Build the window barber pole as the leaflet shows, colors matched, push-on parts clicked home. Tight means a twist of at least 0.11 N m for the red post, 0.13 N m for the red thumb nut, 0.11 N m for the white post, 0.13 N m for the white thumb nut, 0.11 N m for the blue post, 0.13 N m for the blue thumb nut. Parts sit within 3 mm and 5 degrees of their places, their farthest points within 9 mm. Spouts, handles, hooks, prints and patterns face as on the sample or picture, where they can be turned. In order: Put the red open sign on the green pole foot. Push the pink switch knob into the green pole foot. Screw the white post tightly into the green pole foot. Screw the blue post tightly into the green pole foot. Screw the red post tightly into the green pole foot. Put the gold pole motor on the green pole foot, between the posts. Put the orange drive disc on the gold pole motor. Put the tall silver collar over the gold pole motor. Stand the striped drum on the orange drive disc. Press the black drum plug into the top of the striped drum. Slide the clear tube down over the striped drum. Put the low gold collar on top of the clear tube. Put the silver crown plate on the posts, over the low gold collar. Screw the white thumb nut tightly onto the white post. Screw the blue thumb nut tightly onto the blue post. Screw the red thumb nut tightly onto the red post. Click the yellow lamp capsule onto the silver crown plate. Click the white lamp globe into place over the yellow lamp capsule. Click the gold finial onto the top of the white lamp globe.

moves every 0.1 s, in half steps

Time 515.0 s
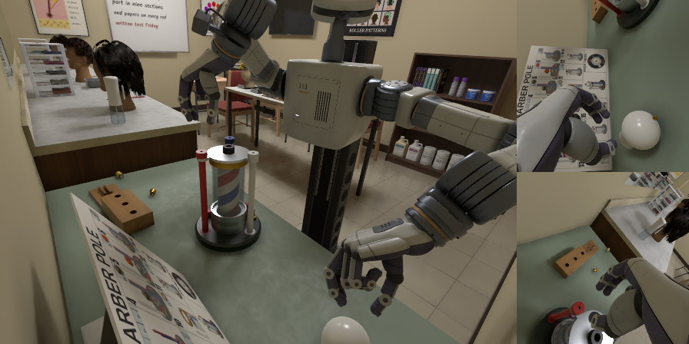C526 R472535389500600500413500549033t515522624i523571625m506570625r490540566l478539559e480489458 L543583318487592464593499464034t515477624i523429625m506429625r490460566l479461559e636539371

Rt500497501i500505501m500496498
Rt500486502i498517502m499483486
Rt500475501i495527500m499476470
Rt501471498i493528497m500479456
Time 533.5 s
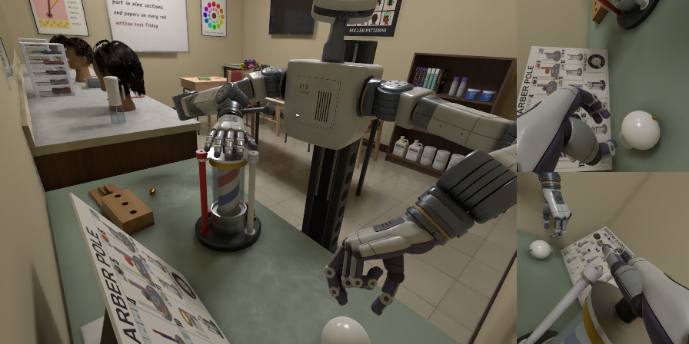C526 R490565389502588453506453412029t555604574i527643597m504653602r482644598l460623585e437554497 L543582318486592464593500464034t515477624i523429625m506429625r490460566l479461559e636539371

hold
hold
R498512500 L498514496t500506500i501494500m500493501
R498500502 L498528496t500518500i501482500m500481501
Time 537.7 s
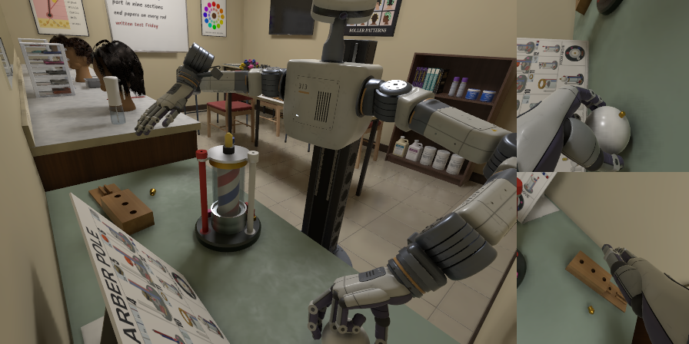C526 R443561436500600500435500424029t555604574i527643597m504653602r482644598l460623585e431537530 L542605317485592463593500463078t515500624i523407625m506407625r490460566l479461559e634546371

Lt500495500i500505500m500505500
Lt500495500i500505500m500505500
Lt499500500i500505500m500500501
Lt500496500i500501500m500502500
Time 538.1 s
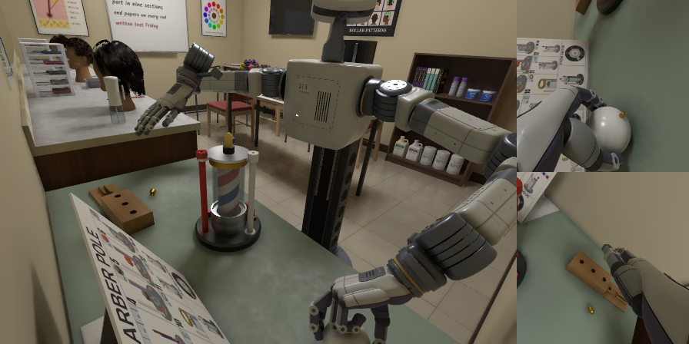C526 R443561436500600500435500424029t555604574i527643597m504653602r482644598l460623585e431537530 L542605317485592463593500463071t515497624i523411625m506411625r490460566l479461559e634546371

Lt500488500i500503500m500505499r500500498l500499498
Lt501481500i500507500m500508499r500500497l501500497
Lt501481499i500508500m500508499l501500497
Lt501481499i499510500m500510499r500500497l501499497
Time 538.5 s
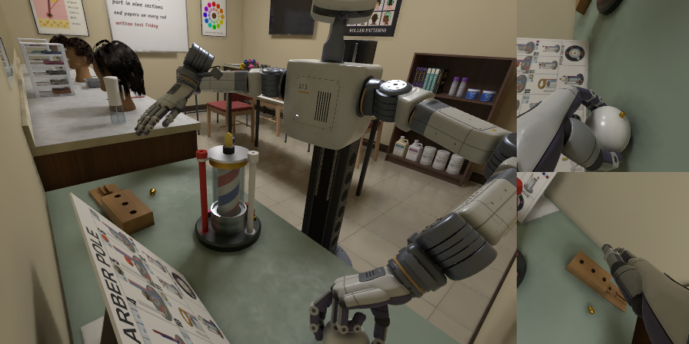C526 R443561436500600500435500424029t555604574i527643597m504653602r482644598l460623585e431537530 L542605317485592463593500463068t515494624i524411625m506411625r490460563l479461556e634546371

Lr500500497l501500498
Ll500500498
Lr500500497l500500498
L500496500
L500480500r500499497l500499498
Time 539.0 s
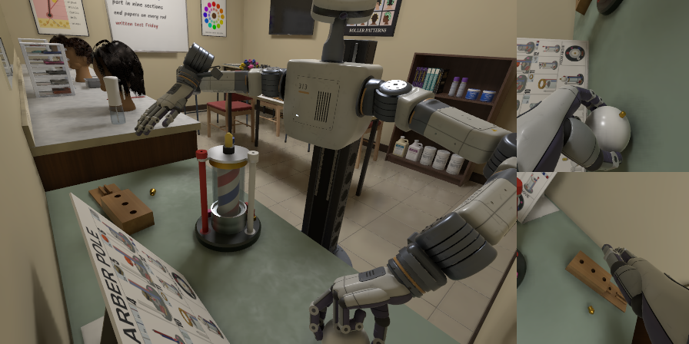C526 R443561436500600500435500424029t555604574i527643597m504653602r482644598l460623585e431537530 L542605317485592463593500463068t515494624i524411625m506411625r490460559l479460553e634546371

L498462504502500500500
L485446520510498496500
L471438537520498495500r500499499l500499499
L455432551530496493500
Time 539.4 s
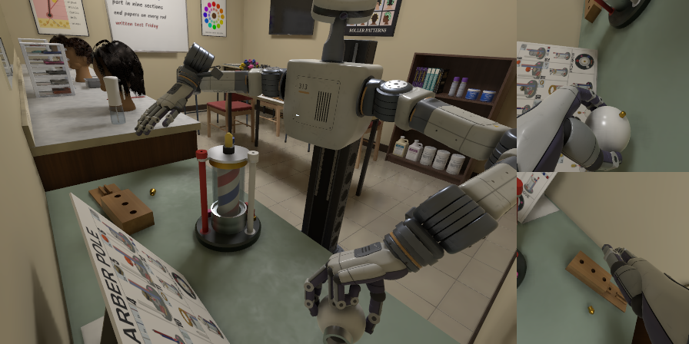C526 R443560436500600500435500424029t555604574i527643597m504653602r482644598l460623585e431537530 L539594322488595472593501464068t515494624i524411625m506412625r490459557l478459552e633543370

L450432559536496491500e460478483
L446430565538496491500r499499499l500499499e456474483
L448430565536496491500
L448432565536494491500
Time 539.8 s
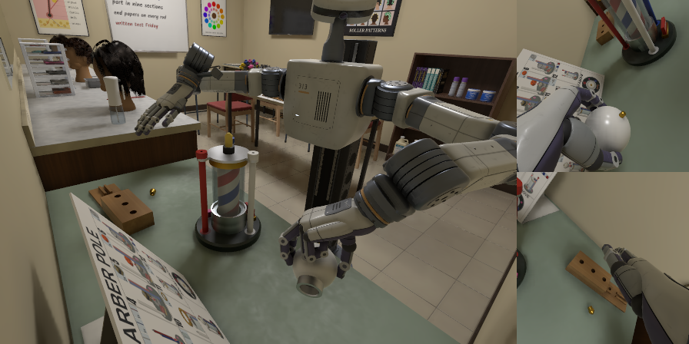C526 R443560436500600500435500424029t555604574i527643597m504653602r482644598l460623585e431537530 L528580336495600497595504468068t515494624i524411625m506412625r490458556l478458551e625539367

L450432563538494491500
L448432565538496491500
L448434563538496491500
L448432563536496491500e444478490
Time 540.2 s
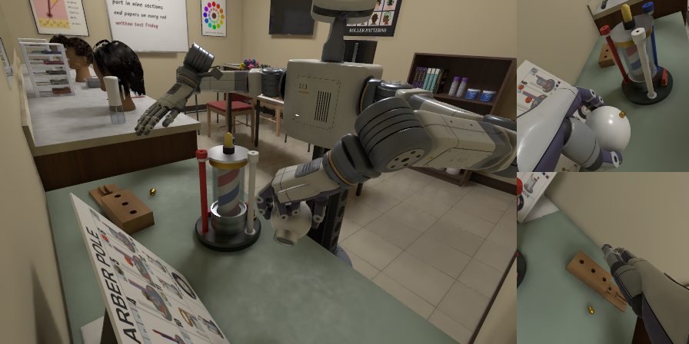C526 R443561436500600500435500424029t555604574i527643597m504653602r482644598l460623585e431537530 L518566350501597523596506473068t515494624i524411625m506412625r490458556l478458551e614536364

L448434565538496489500e444476492
L448434565536496491500e446480497
L448434565538494491500e448484499
L450434563536494491500e446486499
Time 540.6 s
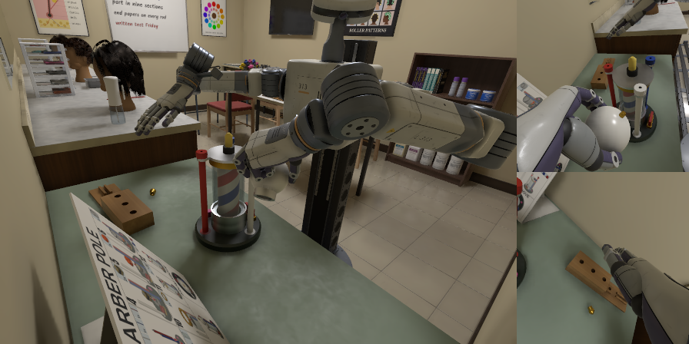C526 R443561436500600500435500424029t555604574i527643597m504653602r482644598l460623585e431537530 L508552364506588548597506477068t515494624i523411625m506412625r490458556l478458551e602531363

L450436565538496491500e446486501
L448436567538496491500
L448436567538494491500
L450436565536494491500
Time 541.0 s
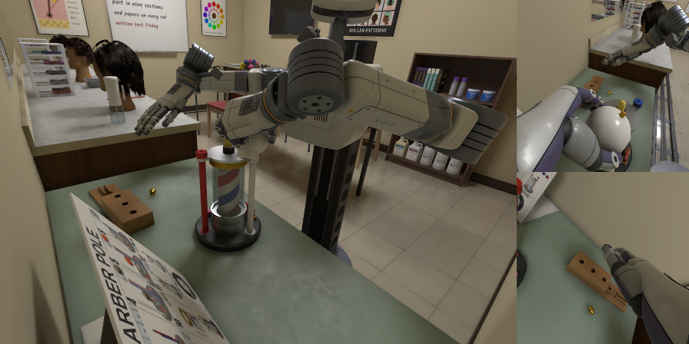C526 R443561436500600500435500424029t555604574i527643597m504653602r482644598l460623585e431537530 L498539379509572569598504482068t515494624i523411625m506412625r490458556l478458551e592529364

L450438565536494491500
L450442565538496491500
L454452561538496491500e456522507
L463480549536494491500e470544507
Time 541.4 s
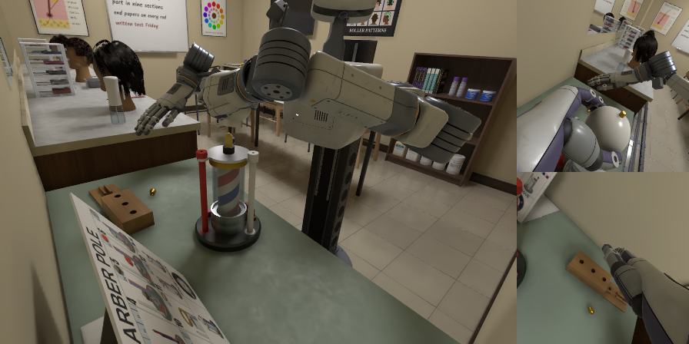C526 R443561436500600500435500424029t555604574i527643597m504653602r482644598l460623585e431537530 L489528391511554584599502485068t515494624i523411625m506412625r490458556l478458551e582530365

L473512535536494491500e478560505
L486548518528496493500e496562504
L496564506518498496500e508552502
L500562500
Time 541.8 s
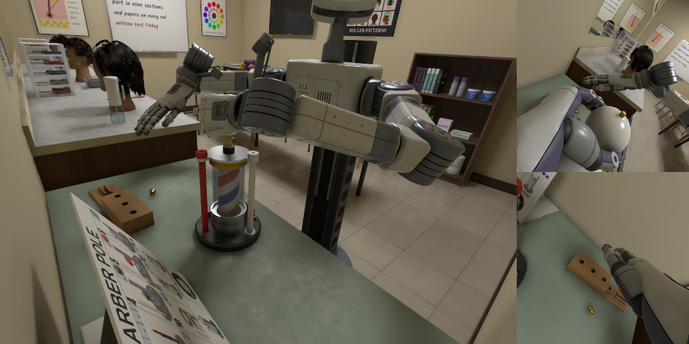C526 R443561436500600500435500424029t555604574i527643597m504653602r482644598l460623585e431537530 L486536396511535593599500488068t515494624i523411625m506412625r490458556l478458551e581542366

L502544500
L500524500
L500508500500500500500
hold
hold
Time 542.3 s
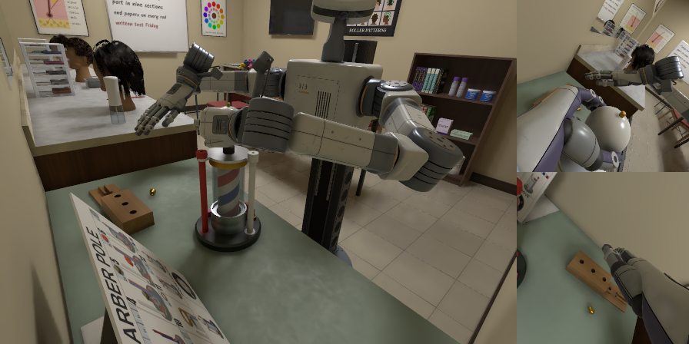C526 R443561436500600500435500424029t555604574i527643597m504653602r482644598l460623585e431537530 L486540396511535593599500488068t515494624i523411625m506412625r490458556l478458551e581545367

hold
L502510498
L502522498
L502526498502500498500
L500524500
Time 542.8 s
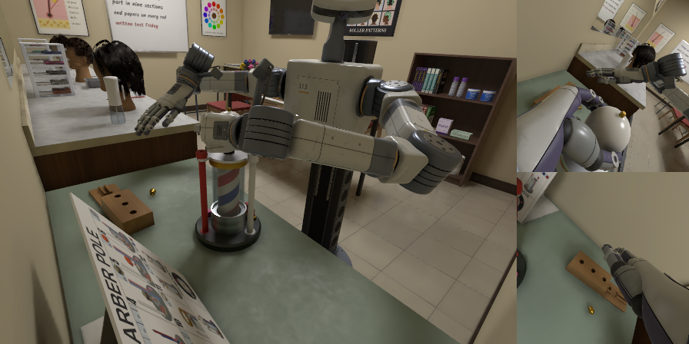C526 R443561436500600500435500424029t555604574i527643597m504653602r482644598l460623585e431537530 L486543396511534593599500488068t515494624i523411625m506412625r490458556l478458551e582547367

L500522500500500500500
L500518500
L500510500
hold
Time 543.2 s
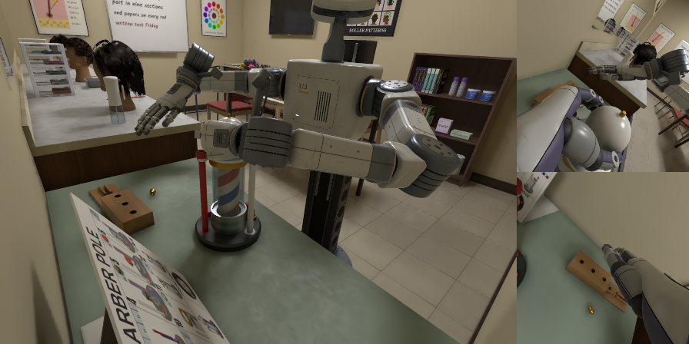C526 R443561436500600500435500424029t555604574i527643597m504653602r482644598l460623585e431537530 L486546396511534593599500488068t516494624i524411625m506411625r490458556l478458551e582549367

hold
L500502500t500486500i499508500m500508500r500499500
L500500500t500495500i500503500m500503500
R500500500 Lt500501500i500499500m500499500r500501500
L500498500t500503500i500497500m500497500r500501500
L500480500t500505500i500495500m500495500
L500456500t499510500i500490500m500490500r500500503l500502503
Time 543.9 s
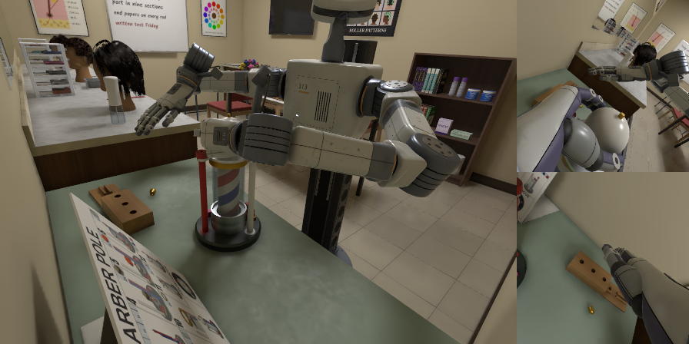C526 R443561436500600500435500424029t555604574i527643597m504653602r482644598l460623585e431537530 L486544395511534593599500488078t516499624i524407625m507407625r490458556l478458551e582548367

L498430500498500502500t499507500i500493500m500493500r500501504l501503505e492462496
L498418502496500504500r500501508l501502506e490462498
L498434506486500510500i500501500e490474500
L498460510476500517500l500500504
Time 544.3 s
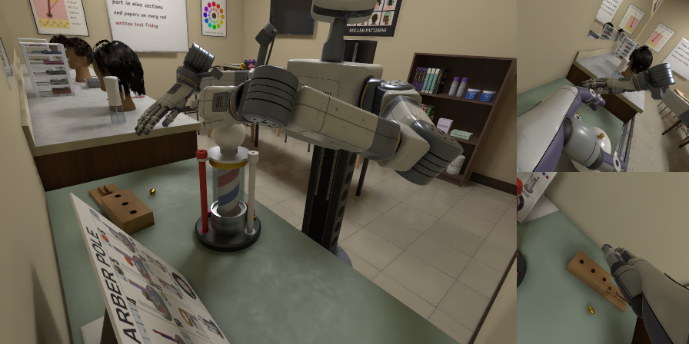C526 R443560436500600500435500424029t555604574i527643597m504653602r482644598l460623585e431537530 L485531396510538592599502488089t515505624i524401625m507401625r490460563l479460557e580542366

L496480510469502521500r500500502l500500502
L496488510469502523500
L496492512469500523500r500500501l501500501
L498492512469500523500
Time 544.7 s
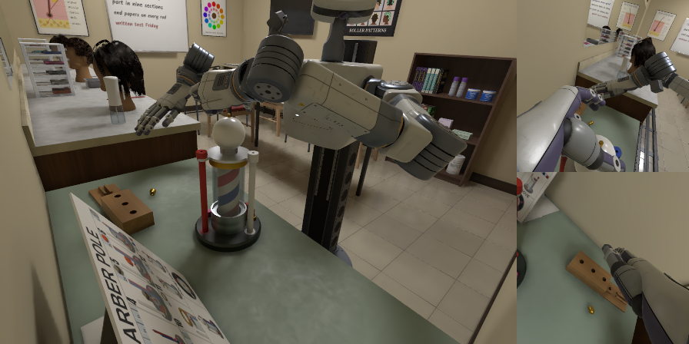C526 R443561436500600500435500424029t555604574i527643597m504653602r482644598l460623585e431537530 L484529398502560580598517485089t515505624i524402625m507401625r490460566l479461559e580539366

L498492512469500523500
L498494512469500523500
L498494512467500523500e514486496
L498494512467500523500e514486496
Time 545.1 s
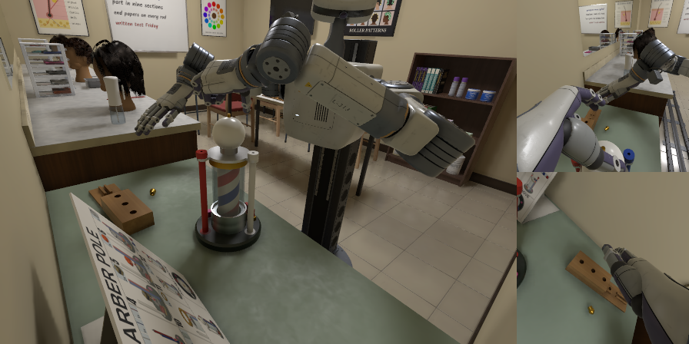C526 R443561436500600500435500424029t555604574i527643597m504653602r482644598l460623585e431537530 L483528399492574567594527481089t515505624i524402625m507401625r490460566l479461559e582537365

L498494512469500523500e514488496
L498494512469500523500e516488496
L498494512469500523500
L498494514469500523500
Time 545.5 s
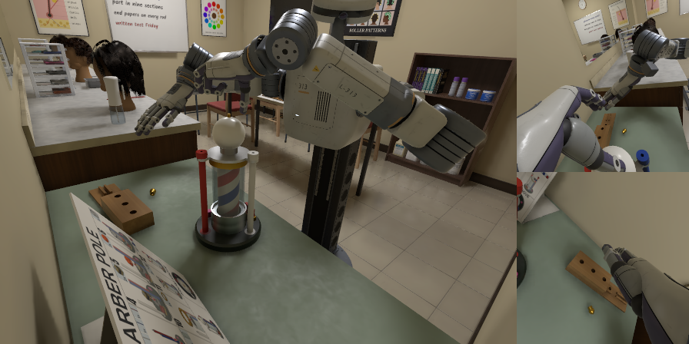C526 R443561436500600500435500424029t555604574i527643597m504653602r482644598l460623585e431537530 L482527401479585549589537474089t515505624i524402625m507401625r490460566l479461559e585534365

L498496514469500523500
L498494512469500523500
L498496512471500521500
L498496510475500519500
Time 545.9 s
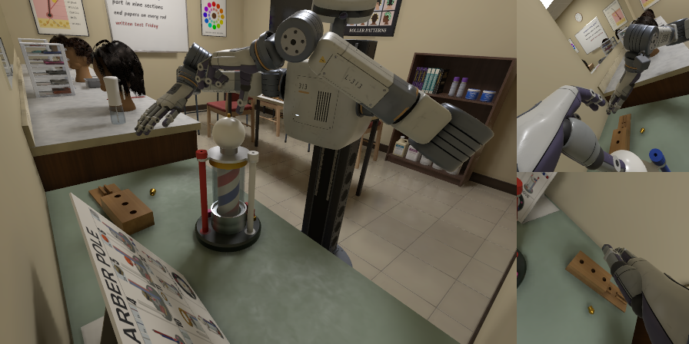C526 R443561436500600500435500424029t555604574i527643597m504653602r482644598l460623585e431537530 L481526403464589528582545464089t515505624i524402625m507401625r490460566l479461559e588533364

L500498508482500513500
L500498504488500510500
L500500502
hold
